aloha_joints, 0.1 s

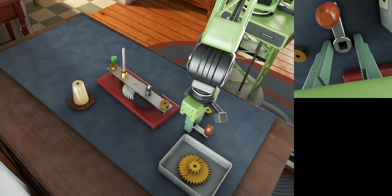R joints -15 46 99 0 35 105, 863 217 13, -1 0 -100, 100 1 -1, 38. Torso joints 583. Camera 1302 413 606, -51 -46 -73, -71 71 5
[-0.263, 0.809, 1.721, 0.002, 0.617, 1.826, 0.36, 0.583]

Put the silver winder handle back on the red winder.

[-0.262, 0.808, 1.723, 0.007, 0.612, 1.821, 0.36, 0.583]
